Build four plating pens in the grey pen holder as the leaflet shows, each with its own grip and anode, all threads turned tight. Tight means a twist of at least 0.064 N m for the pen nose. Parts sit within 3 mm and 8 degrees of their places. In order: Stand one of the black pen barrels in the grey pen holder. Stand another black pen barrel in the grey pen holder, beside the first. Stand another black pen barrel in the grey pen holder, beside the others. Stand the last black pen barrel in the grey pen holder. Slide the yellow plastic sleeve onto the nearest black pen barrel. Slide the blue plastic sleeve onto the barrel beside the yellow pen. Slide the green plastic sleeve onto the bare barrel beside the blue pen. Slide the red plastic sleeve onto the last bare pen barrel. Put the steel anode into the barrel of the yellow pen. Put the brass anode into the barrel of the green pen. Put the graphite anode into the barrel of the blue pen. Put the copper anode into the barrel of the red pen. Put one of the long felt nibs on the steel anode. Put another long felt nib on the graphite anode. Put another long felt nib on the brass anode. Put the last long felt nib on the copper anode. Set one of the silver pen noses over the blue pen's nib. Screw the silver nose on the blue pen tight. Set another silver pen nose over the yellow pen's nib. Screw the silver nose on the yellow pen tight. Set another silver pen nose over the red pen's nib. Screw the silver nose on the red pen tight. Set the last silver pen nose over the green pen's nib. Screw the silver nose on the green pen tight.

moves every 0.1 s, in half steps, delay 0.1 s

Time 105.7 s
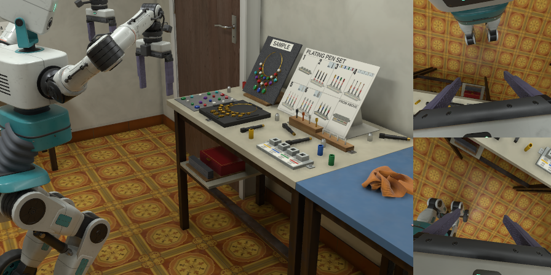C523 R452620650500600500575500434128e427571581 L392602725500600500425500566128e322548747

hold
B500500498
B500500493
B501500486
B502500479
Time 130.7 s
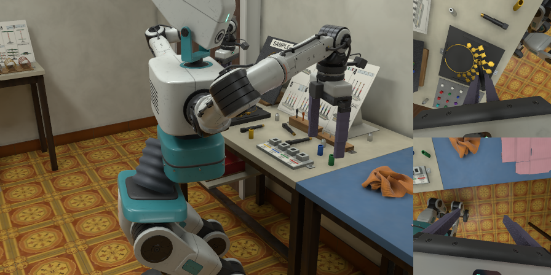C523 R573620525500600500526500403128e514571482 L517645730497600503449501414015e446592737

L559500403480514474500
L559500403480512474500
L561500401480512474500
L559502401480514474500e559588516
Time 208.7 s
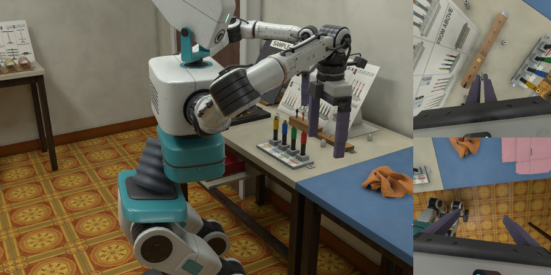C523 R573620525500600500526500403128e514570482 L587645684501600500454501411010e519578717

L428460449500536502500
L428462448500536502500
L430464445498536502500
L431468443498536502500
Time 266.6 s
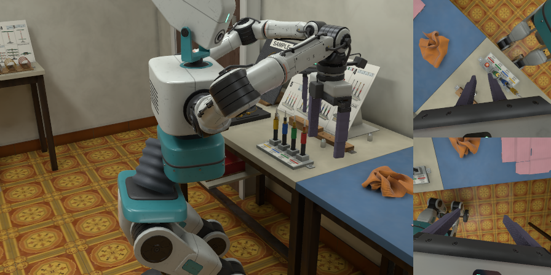C523 R573620525500600500526500403128e514571482 L587635631498598482401500511035e534578695

L549540564514470500500
L545550558514470500500
L539560551516472500503
L532570544514474500500
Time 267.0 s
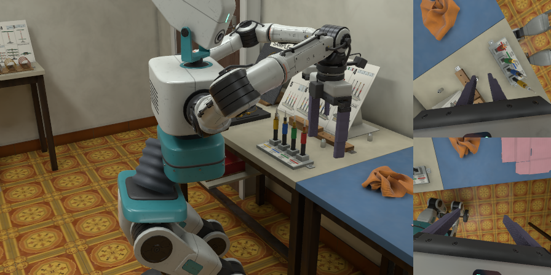C523 R573620525500600500526500403128e514571482 L597644645500600493401499488035e536580694

L527576537512478500500
L522574527508486501500
L515566518
L510554511500500498500
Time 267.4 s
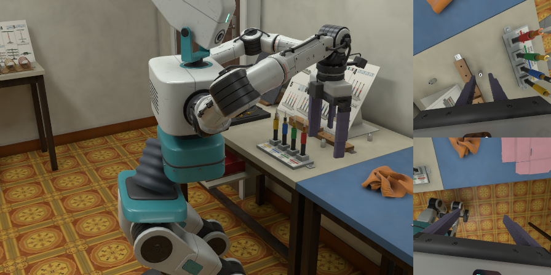C523 R573620525500600500526500403128e514571482 L602660652499600500403499475038e539587692

L505540507
L503520504
hold
hold
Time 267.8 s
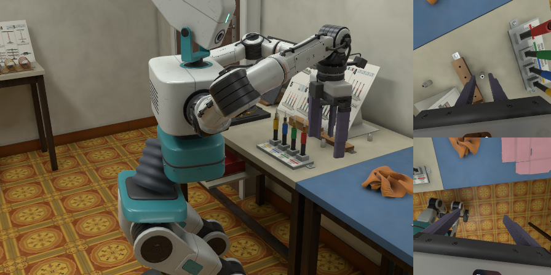C523 R573620525500600500526500403128e514571482 L603667653500600500403500475038e540591693

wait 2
L500518500500500500491
L498536500
L498542500
L500534500
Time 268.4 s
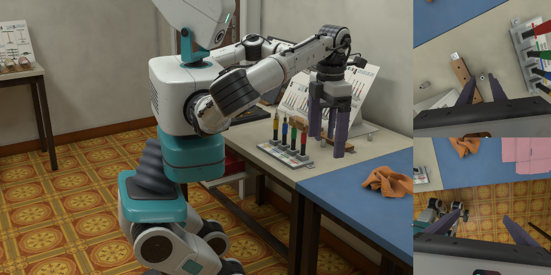C523 R573620525500600500526500403128e514571482 L603671653500600500403500475038e540593693

L500520498
Le500496498
hold
L500498500500500500471
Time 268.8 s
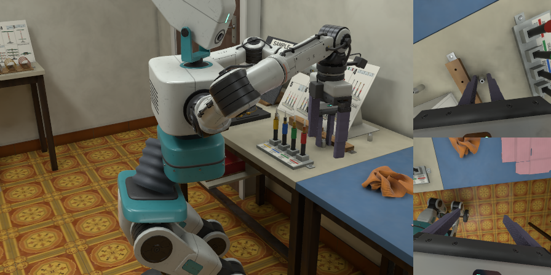C523 R573620525500600500526500403128e514571482 L603676653500600500403500475029e541595693

hold
hold
hold
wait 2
L498482500500498500500
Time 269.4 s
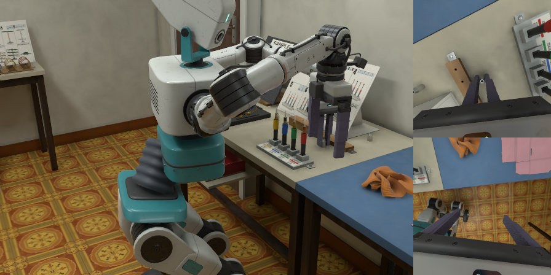C523 R573620525500600500526500403128e514571482 L603676653500600500403500475018e541594693

L494460499500492500500
L485438496500482500500
L477426493500474500500
L471418492500468502500
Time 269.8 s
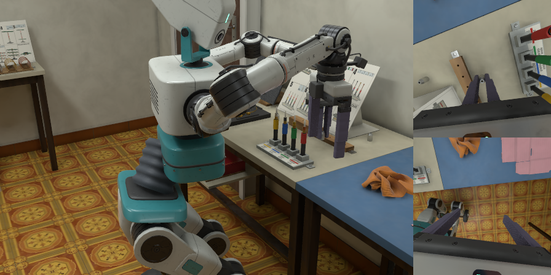C523 R573620525500600500526500403128e514571482 L601666652501600500406501466018e539590694

L465418493500466502500
L460420491500468502500
L454424488500468502500
L448430487500466500500e467446511
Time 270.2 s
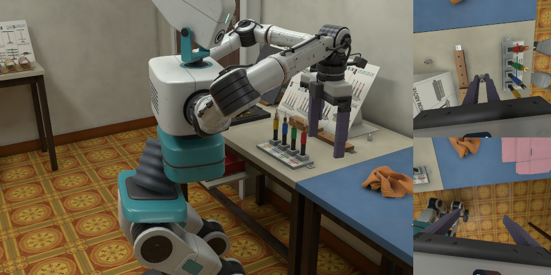C523 R573620525500600500526500403128e514571482 L593648651500600500417500444018e534579696

L441438484500466500500
L431448483498468502500
L427462482498468502500
L429476482500472502500
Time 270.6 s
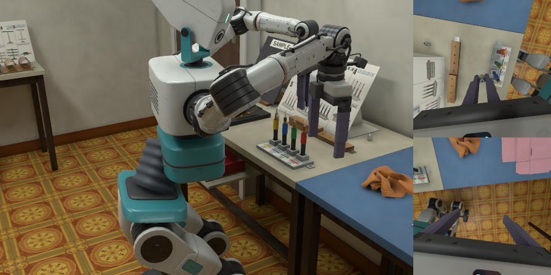C523 R573620525500600500526500403128e514571482 L579635647501600500434500425018e527569699

L437488485500476502500
L454496488500482502500
L466500491498488502500
L481500495498492500500
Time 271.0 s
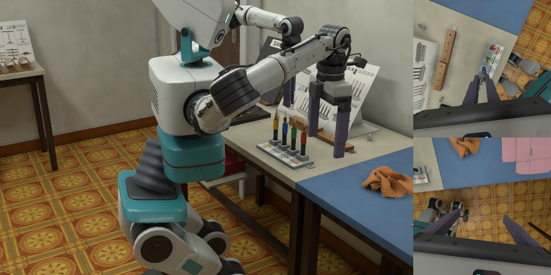C523 R573620525500600500526500403128e514571482 L567633644500600500447500415018e521563702

L496500499500498500500
hold
hold
hold
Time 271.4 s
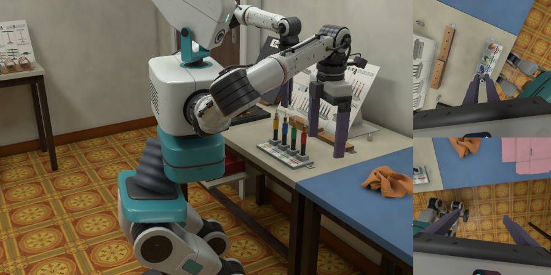C523 R573620525500600500526500403128e514571482 L566633643500600500449500414018e520563703

L500506500
L502516500
L502524500
L500528500e502504502
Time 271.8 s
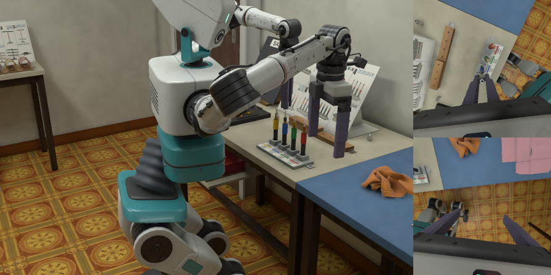C523 R573620525500600500526500403128e514571482 L566635643500600500449500414018e520564703

L500530500e502504502
L500528500
L500524500
L500520500
